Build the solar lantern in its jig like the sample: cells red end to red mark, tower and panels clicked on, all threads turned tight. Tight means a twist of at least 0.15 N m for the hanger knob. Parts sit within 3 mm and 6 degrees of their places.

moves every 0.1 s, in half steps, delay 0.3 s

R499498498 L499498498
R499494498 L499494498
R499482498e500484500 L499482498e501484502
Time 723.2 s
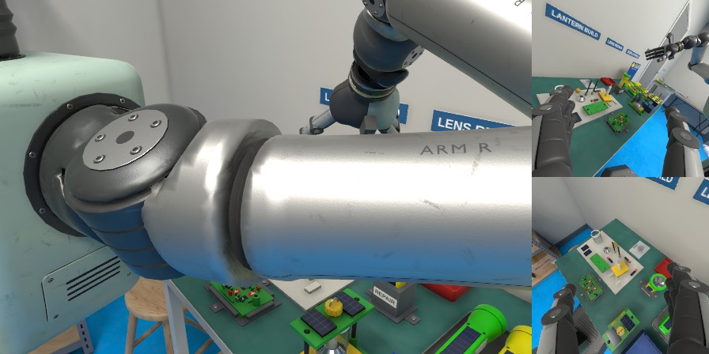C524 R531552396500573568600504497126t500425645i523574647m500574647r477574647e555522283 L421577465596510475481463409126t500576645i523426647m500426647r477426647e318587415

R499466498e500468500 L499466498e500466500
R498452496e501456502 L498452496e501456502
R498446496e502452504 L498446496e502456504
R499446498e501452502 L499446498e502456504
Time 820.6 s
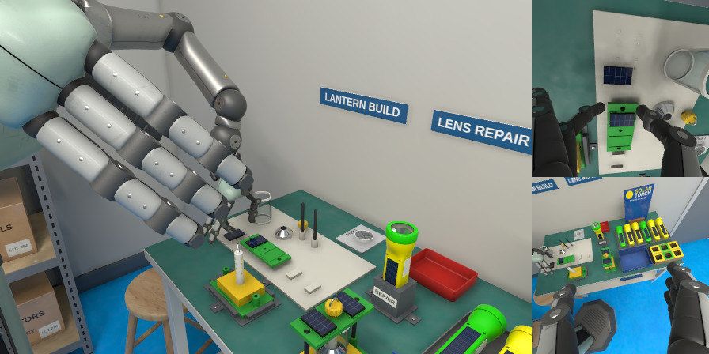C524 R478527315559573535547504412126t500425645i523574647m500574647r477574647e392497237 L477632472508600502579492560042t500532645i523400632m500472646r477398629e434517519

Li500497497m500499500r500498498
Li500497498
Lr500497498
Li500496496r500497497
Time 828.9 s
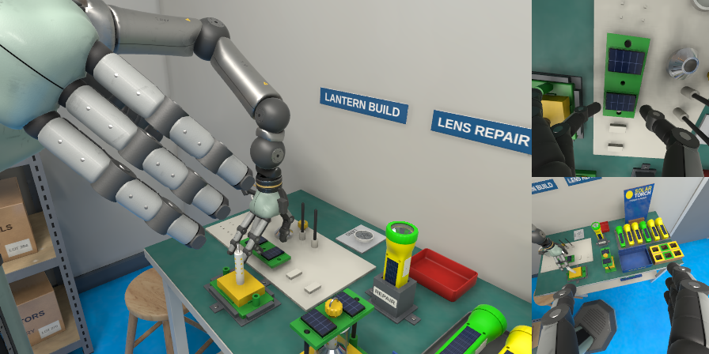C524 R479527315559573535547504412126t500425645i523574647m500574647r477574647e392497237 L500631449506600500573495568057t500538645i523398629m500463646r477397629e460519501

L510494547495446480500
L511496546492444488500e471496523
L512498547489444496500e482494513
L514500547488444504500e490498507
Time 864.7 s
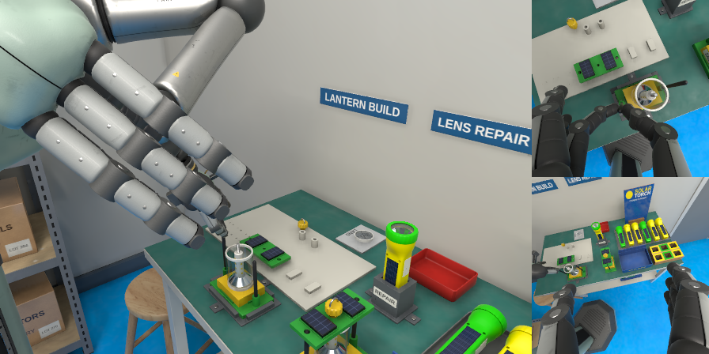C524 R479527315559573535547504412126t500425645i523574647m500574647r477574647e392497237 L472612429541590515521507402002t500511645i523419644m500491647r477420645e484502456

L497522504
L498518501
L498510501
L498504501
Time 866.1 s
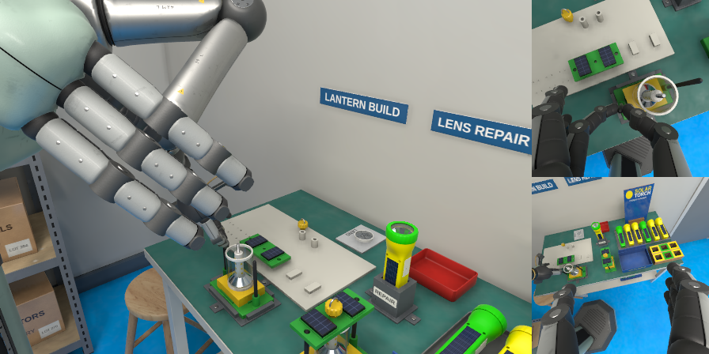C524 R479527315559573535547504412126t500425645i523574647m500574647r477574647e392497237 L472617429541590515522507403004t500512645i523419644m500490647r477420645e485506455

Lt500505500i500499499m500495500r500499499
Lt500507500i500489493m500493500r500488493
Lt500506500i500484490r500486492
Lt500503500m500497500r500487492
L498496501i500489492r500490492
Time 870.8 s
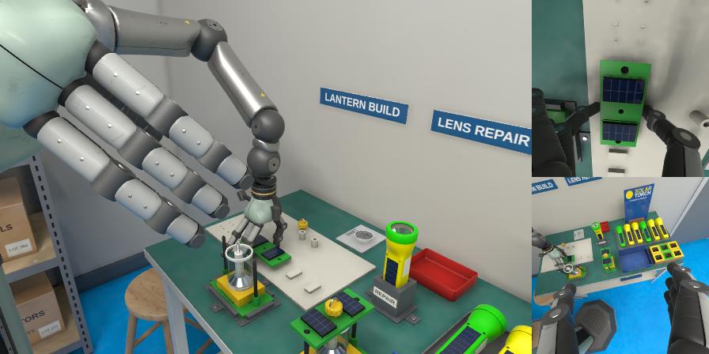C524 R479527315559573535547504412126t500425645i523574647m500574647r477574647e392497237 L494641454499600499579502561055t500539645i523400631m500466647r477402634e461521500

L497458499i500507505r500502502
L497432499i500507504r500502501
L498408496i500507504
L496394493i500507504r500502501
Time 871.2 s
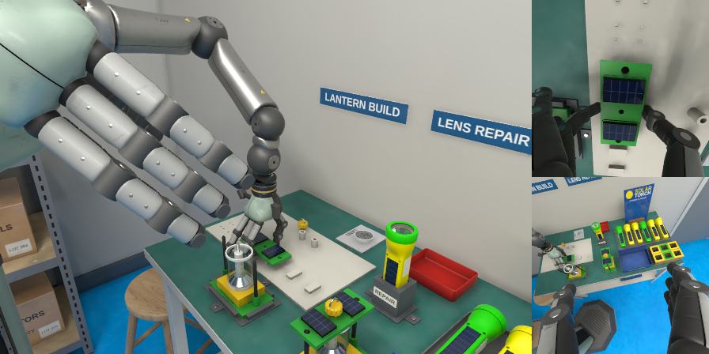C524 R479527315559573535547504412126t500425645i523574647m500574647r477574647e392497237 L494637454499600499579502561054t500538645i523407637m500467646r477410639e460518501

L493390486502500499500i500507504r500504502
L487388473503500487500i500507504r500505503e481456516
L480400461502500472500i500507503r500505503e478464515
L472422438500500464500r500505502e492474506
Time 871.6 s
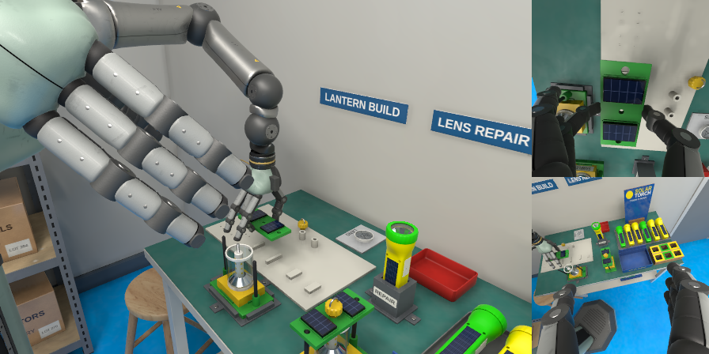C524 R479527315559573535547504412126t500425645i523574647m500574647r477574647e392497237 L494615452499600499579501561054t500538645i523415642m500467646r477412640e456510505

L464450418497502468500e525484479
L464484404496502496500e565488441
L466516401496500524500r500504502e585496415
L474536410500500536500e584504407
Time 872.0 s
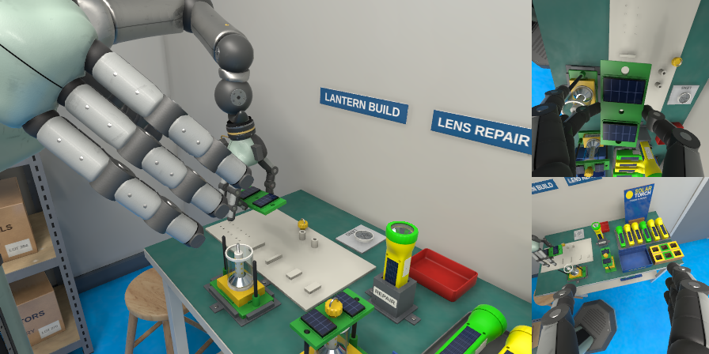C524 R478527315559573535547504412126t500425645i523574647m500574647r477574647e392497237 L489598439522597498578483561054t500538645i523422645m500467646r477419644e455503506

L477542431502500535500
L483542461502500521500
L489536487
L494522501
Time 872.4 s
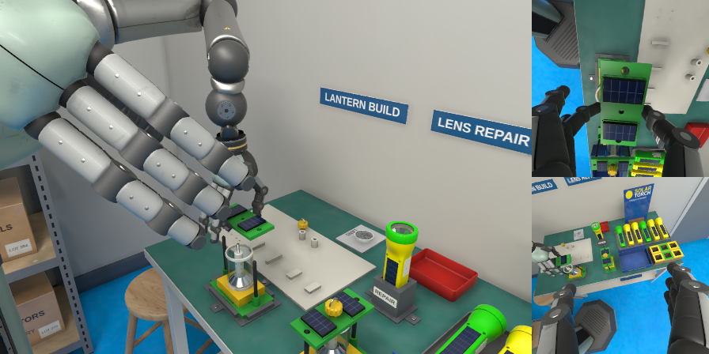C524 R479528315559573535547504412126t500425645i523574647m500574647r477574647e392497237 L482604420501600498579500561054t500538645i523422645m500467646r477422645e471504488

L496506502
hold
hold
hold
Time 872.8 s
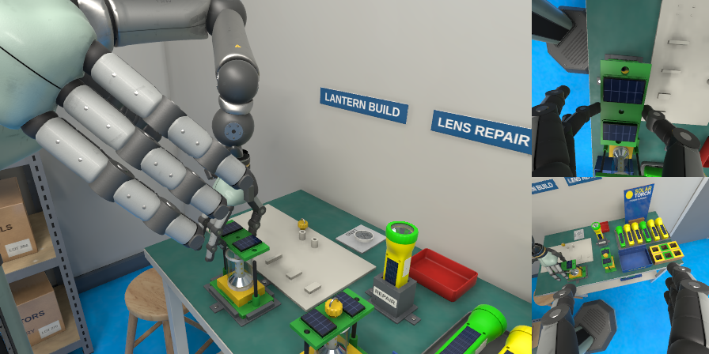C524 R478527315559573535547504412126t500425645i523574647m500574647r477574647e392497237 L481610418498600499579502561054t500538645i523422645m500467646r477423646e474507485

hold
L496500502
L496502500497500499500
L497506499
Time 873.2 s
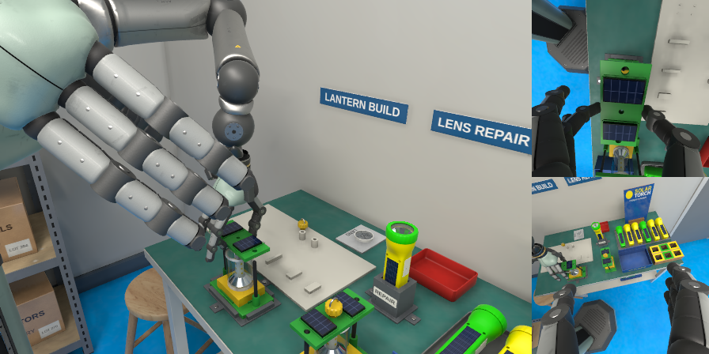C524 R479527315559573535547504412126t500425645i523574647m500574647r477574647e392497237 L481610418498600499579502561054t500538645i523422645m500467646r477423646e474507485

L498508501
L498510501
L498510501
L498510501
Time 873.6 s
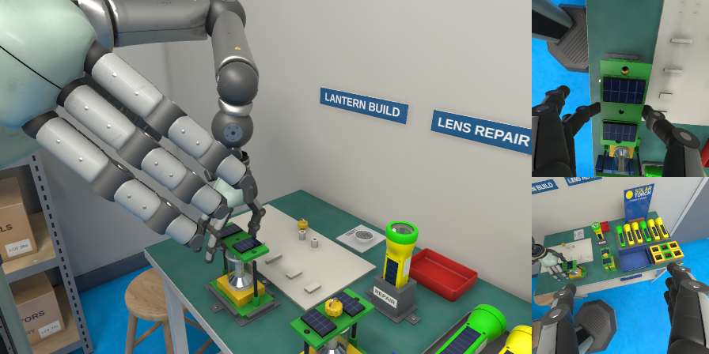C524 R479527315559573535547504412126t500425645i523574647m500574647r477574647e392497237 L481611418499600498579502561054t500538645i523422645m500467646r477423646e473509485

L498510501
L498510501
L498510501
L498510501
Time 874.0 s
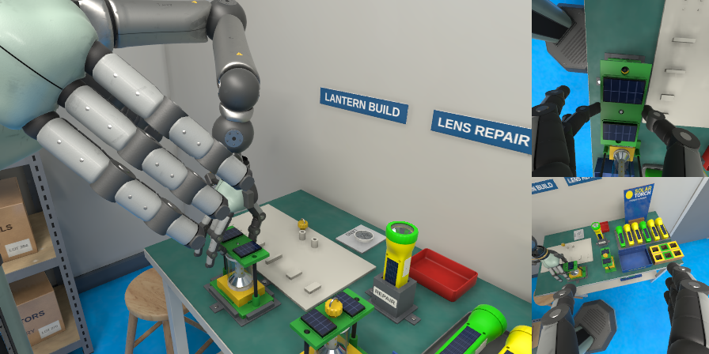C524 R479527315559573535547504412126t500425645i523574647m500574647r477574647e392497237 L481614418499600498579503561054t500538645i523422645m500467646r477423646e473510485

L496510502
L496510502
hold
L498498501
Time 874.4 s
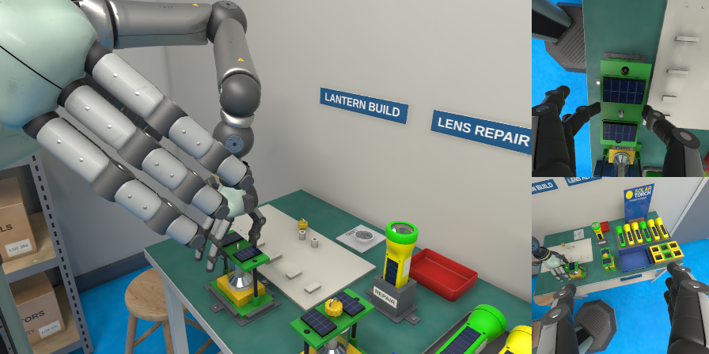C524 R479527315559573535547504412126t500425645i523574647m500574647r477574647e392497237 L481616418499600498579502561053t500538645i523422645m500467646r477423646e474512484

hold
hold
hold
hold
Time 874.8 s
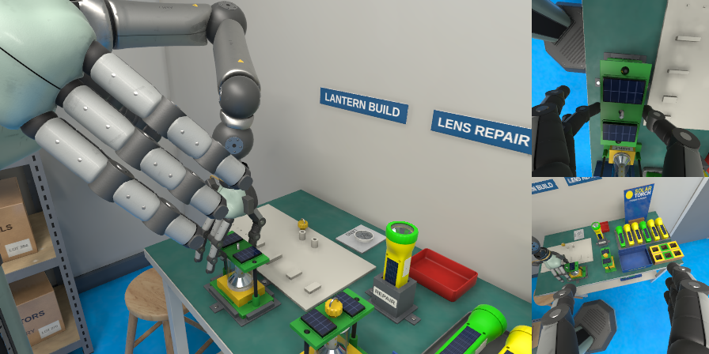C524 R479527315559573535547504412126t500425645i523574647m500574647r477574647e392497237 L481616418499600498579502561053t500538645i523422645m500467646r477423646e474512484

hold
L496498502t500486498m500521495
Lt500495500m500507499
L499498503t500501500m500499500
hold
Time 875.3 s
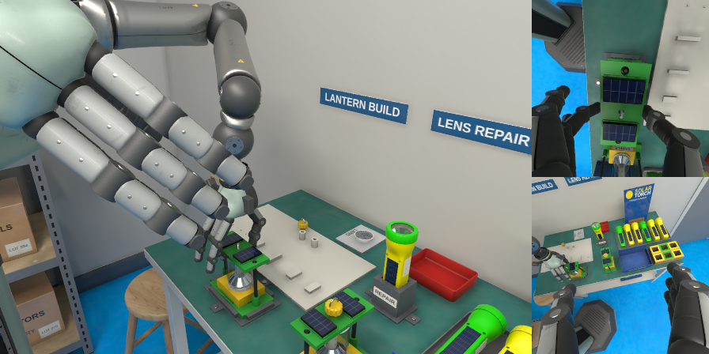C524 R479527315559573535547504412126t500425645i523574647m500574647r477574647e392497237 L481616418499600498579502561054t500538645i523422645m500467646r477423646e474512484

L498498501t500501500
Lm500500499
Lt500503500i500498499m500497500r500498499
Lt500507500i500491496m500492500r500491495
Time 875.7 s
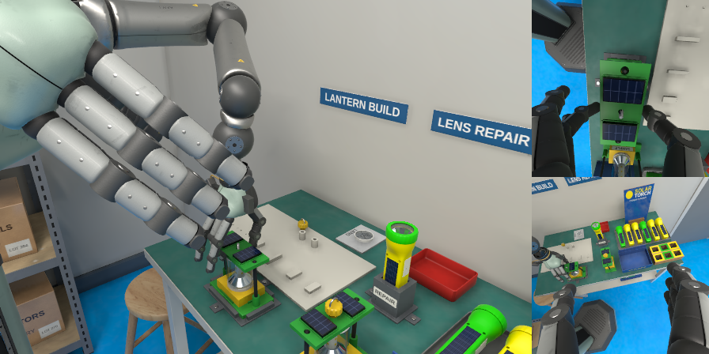C524 R479527315559573535547504412126t500425645i523574647m500574647r477574647e392497237 L481616418499600498579502561058t500540645i523422645m500464647r477423646e474512484

Lt500509499i500487493m500491500r500486492
L498496501t500510500i500478485m500496500r500477485
L498478501t500503500m500503500
L500460504498496496500t500497500i500488491m500508500
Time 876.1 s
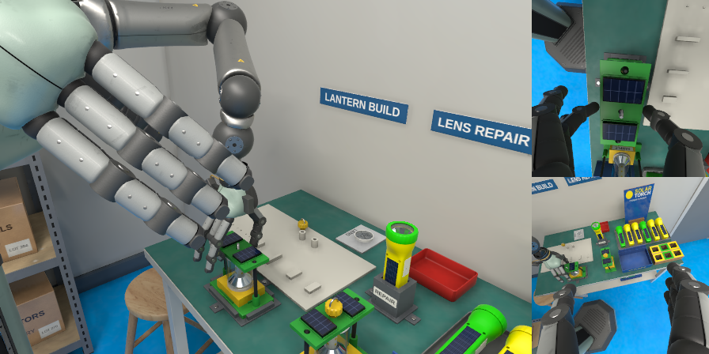C524 R479527315559573535547504412126t500425645i523574647m500574647r477574647e392497237 L481616418499600498579502561068t500545645i523415641m500458646r477416642e474512484

L507446519496480488500t500491500m500511500
L515444535494462479500t500489500m500505500
L522460549490448471500t500490500m500505500r500499499
L529482559489442470500t500489500m500503500
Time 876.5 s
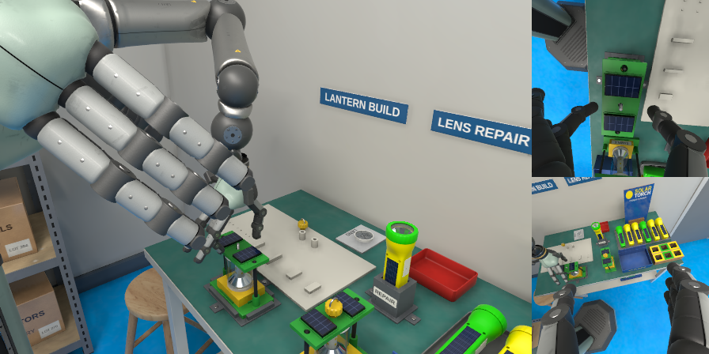C524 R479527315559573535547504412126t500425645i523574647m500574647r477574647e392497237 L482609419503600496576500566065t500546645i523398629m500463646r477398630e471508488

L530498561488440472500t500497499i500501501m500508499r500501500
L531506558487440473500t500499500i500500501m500501500r500499499e449512550
L528512553486442476500t500498500m500501500e455510540
L528512551483440479500t500497500m500503500e456514537
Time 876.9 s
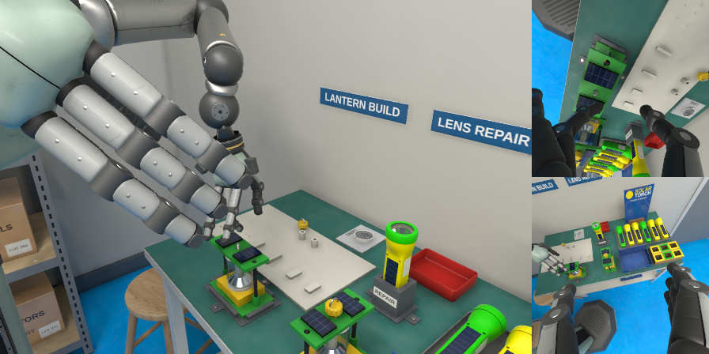C524 R478527315559573535547504412126t500425645i523574647m500574647r477574647e392497237 L488603431526597495542494591049t500536645i523398629m500469646r477399631e459508502

L527514549480438483500t500490498i500503503m500513497r500501500
L527514549479438486500t500498500i500499499m500499500r500498498
L527516549479438488500i500498498r500497497
L527516549478438491500t500502501r500496496
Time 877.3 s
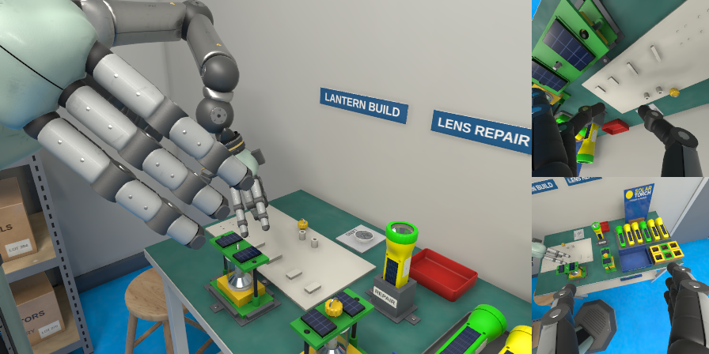C524 R479527315559573535547504412126t500425645i523574647m500574647r477574647e392497237 L495606442542591498497503600042t500533645i523399631m500473646r477400631e450511510

L528516547475440495500r500496496
L528518547475440499500
L528518547475438503500
L528518548474438506500e503496496
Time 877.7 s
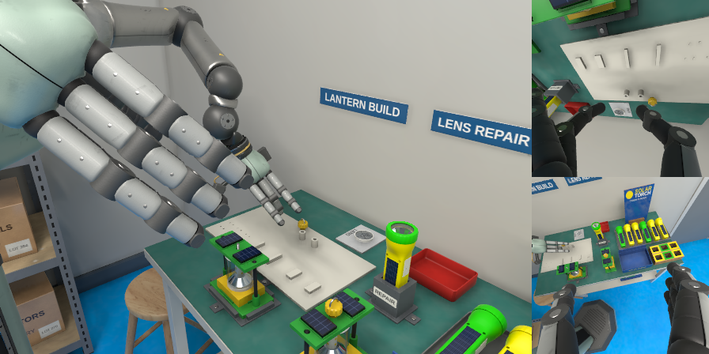C524 R479527315559573535547504412126t500425645i523574647m500574647r477574647e392497237 L502610453547588504454521586045t500533645i523398629m500470646r477401633e443514514

L528518548476440510500
L531518549478440513500
L529520550478440518500
L528522548479442521500
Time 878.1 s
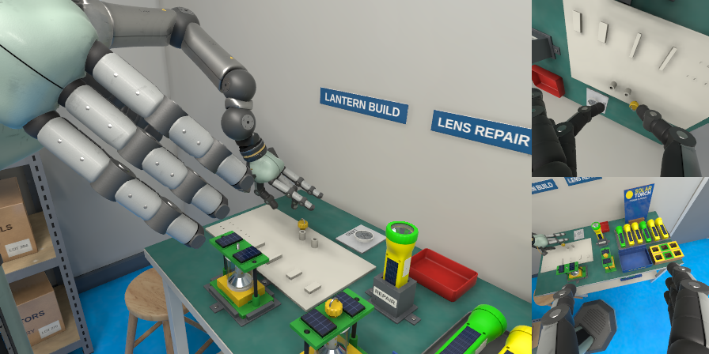C524 R479527315559573535547504412126t500425645i523574647m500574647r477574647e392497237 L508614463540591507420531551045t500533645i523397629m500469646r477401633e443514514

L532526551481442525500
L533528553482444527500
L531534549486448525500
L528538542488456521500
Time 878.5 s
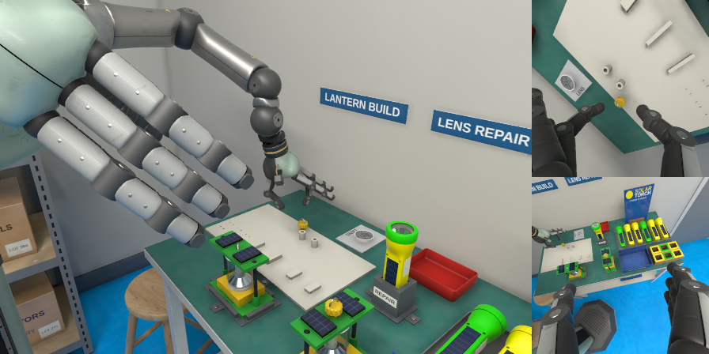C524 R479527315559573535547504412126t500425645i523574647m500574647r477574647e392497237 L515620475522597506402521506045t500533645i523397629m500469646r477401633e448515511

L516540528494470514500
L505534515497484508500e529514472
L500520504
L498504501502498499500
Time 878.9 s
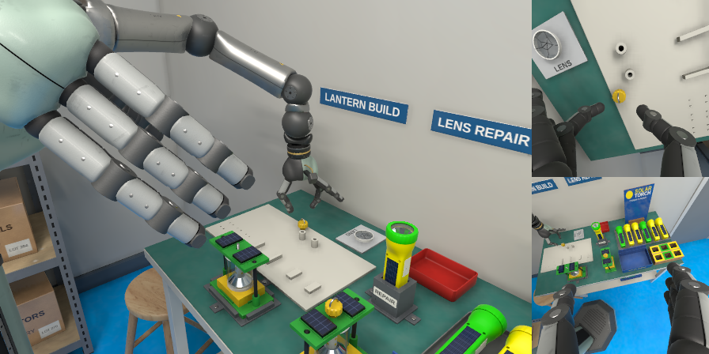C524 R479527315559573535547504412126t500425645i523574647m500574647r477574647e392497237 L521628483504600501404504473045t500533645i523397629m500469646r477401633e457519504

hold
hold
L500506500t500498500m500501500
L502514499t500495500m500504500
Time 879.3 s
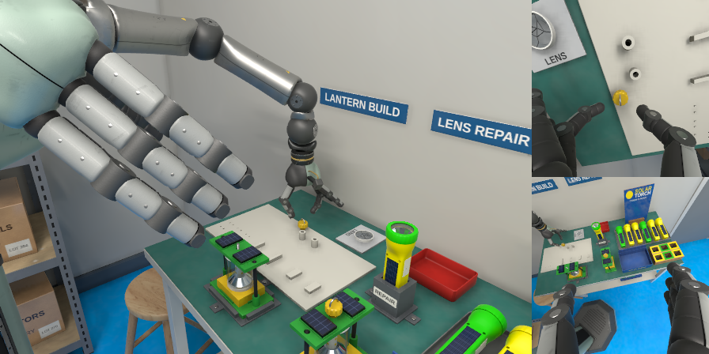C524 R479527315559573535547504412126t500425645i523574647m500574647r477574647e392497237 L521631484503600501405503470045t500533645i523397629m500469646r477401633e459520502

L499522498t500495500
L498526501t500495500m500504500
L497526499t500495500m500504501
L497522499t500495500m500504501
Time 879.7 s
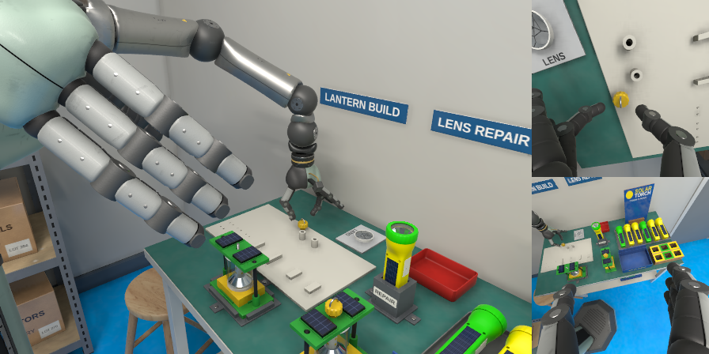C524 R479527315559573535547504412126t500425645i523574647m500574647r477574647e392497237 L521634484503600501405503470040t500530645i523397629m500472646r477401633e459522501

L500514500t500495500m500505500
L498508501t500495500m500506500
Lt500495500m500506500
Lt500495500m500505500
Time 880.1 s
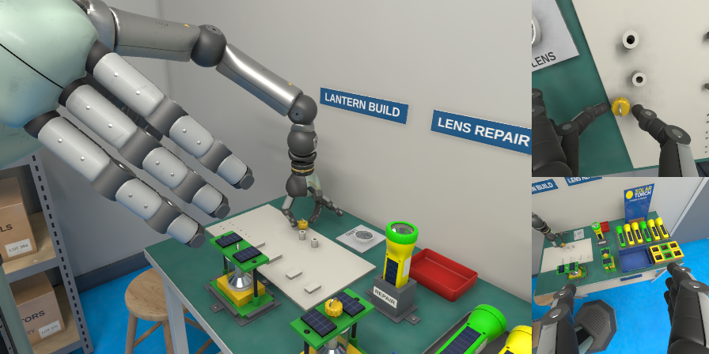C524 R479527315559573535547504412126t500425645i523574647m500574647r477574647e392497237 L521639484503600501405503470030t500524645i523397629m500476647r477401633e460524499

Lt500498500m500503499r500496497
Lt500495498i500503503m500510496r500498498
Lt500491496i500506505m500516494r500502502
Lt500489496i500506505m500517494r500506505
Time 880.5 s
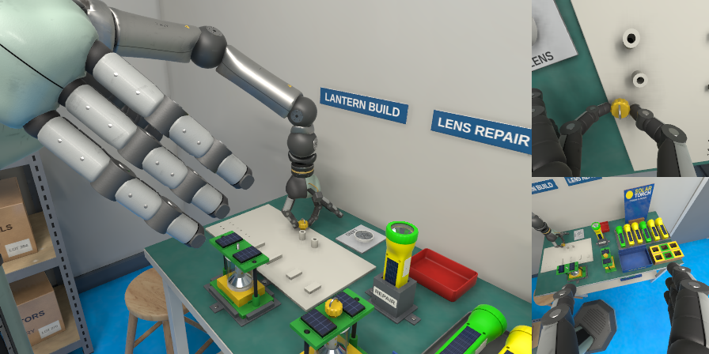C524 R479527315559573535547504412126t500425645i523574647m500574647r477574647e392497237 L521640484503600501405503470024t500521645i523397629m500480647r477401632e460525499

L499496498t500488496i500506505r500506505
L496480497499502498500t500489496i500506505r500506505
L493460490502502495500i500506505r500506505
L477446471505506484500i500507505
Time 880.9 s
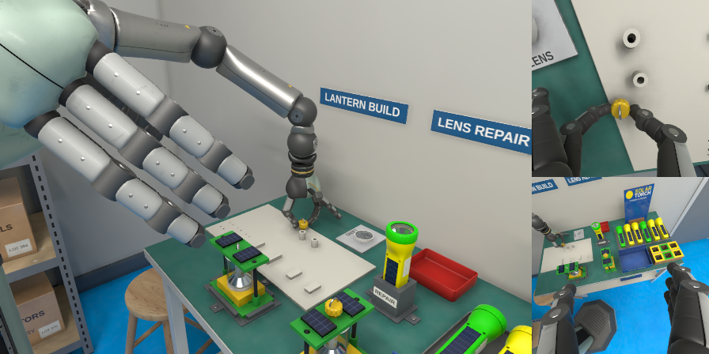C524 R479527315559573535547504412126t500425645i523574647m500574647r477574647e392497237 L521640484503600501405503470022t500521645i523403634m500481646r477404635e460525499

L464438446510512471500e440480554
L449438429514516460500m500517494r500503502
L444442418512518456500
L442446410510520462500i500502501r500503502
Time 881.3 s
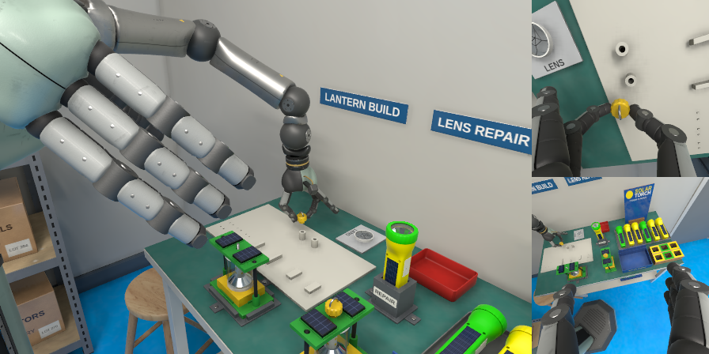C524 R479527315559573535547504412126t500425645i523574647m500574647r477574647e392497237 L517629478515599505404516475022t500520645i523410639m500481647r477410639e452520507

L443450408507522470500
L443454408503524483500i500502501
L443456408501526497500i500503502e528496484
L445456407499526512500e555488466
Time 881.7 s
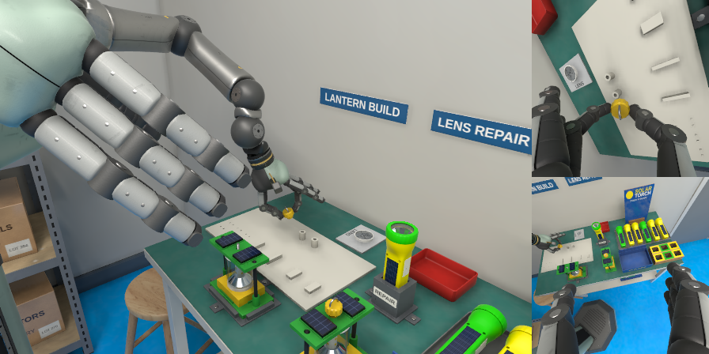C524 R478527315559573535547504412126t500425645i523574647m500574647r477574647e392497237 L506617460544590508411544491022t500520645i523413641m500481646r477413641e443519514

L447458410499524525500e573478453
L447458410499522538500e584468436
L449462409502520546500i500500499e593462418
L452474417504516545500e588456412
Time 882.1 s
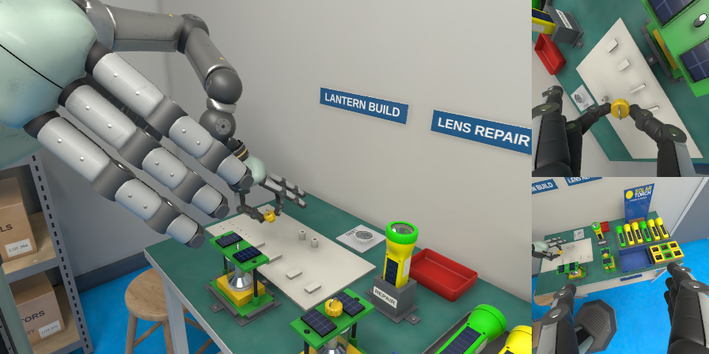C524 R479527315559573535547504412126t500425645i523574647m500574647r477574647e392497237 L494608439539592499408539508022t500520645i523415642m500481646r477413641e452517508

Re503500501 L458488429505512538500i500500499e573452413
L470508452503508525500i500504502e549466433
L484522477502504513500i500506503e526490463
L493516495501500506500
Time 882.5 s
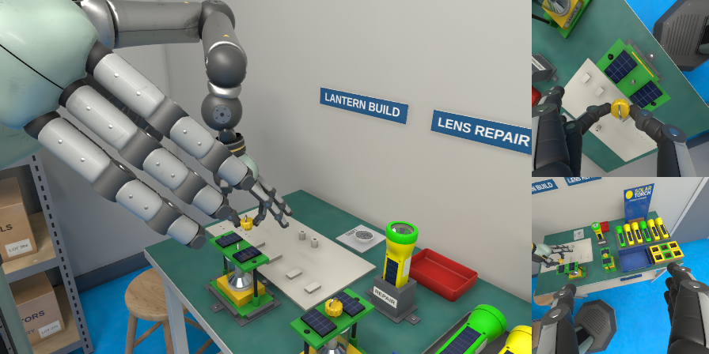C524 R479527315559573535547504412126t500425645i523574647m500574647r477574647e392497237 L484603421510600498403510521021t500520645i523416642m500481646r477413641e470508490

L496506502
hold
hold
hold
